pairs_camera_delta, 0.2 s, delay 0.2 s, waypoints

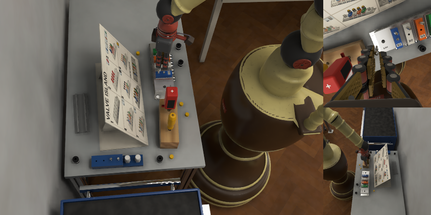R 4 -168 1265, -7 46 88, 23 -85 47, 8. Base. Camera 1280, 7 -46 -89

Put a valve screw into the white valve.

position x=+12 y=-43 z=+94 rotation rx=+1.7 ry=-6.7 rz=-12.9 grip=-1 | base forward=+0 left=+0 turn_left=+0.0
